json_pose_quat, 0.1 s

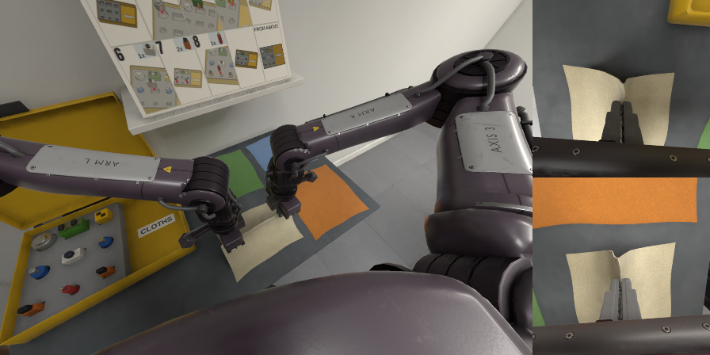R 373 -135 68, 0 -1 -100, -96 -26 0, 2. L 325 31 69, 0 0 -100, 96 27 0, 2. Base. Head -15 52. Camera 128 -20 596, 59 -16 -79, -26 -97 0
{"right": {"position": [0.373, -0.135, 0.068], "rotation": [0.002, 0.795, -0.606, 0.002], "gripper": 0.002}, "left": {"position": [0.325, 0.031, 0.069], "rotation": [0.001, 0.606, 0.796, 0.001], "gripper": 0.002}, "base": [0.000, 0.000, 0.000], "head": [-0.263, 0.906]}

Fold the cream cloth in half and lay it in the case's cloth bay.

{"right": {"position": [0.373, -0.135, 0.091], "rotation": [0.002, 0.795, -0.607, 0.002], "gripper": 0.000}, "left": {"position": [0.325, 0.030, 0.090], "rotation": [0.000, 0.605, 0.796, 0.002], "gripper": 0.000}, "head": [-0.261, 0.907]}
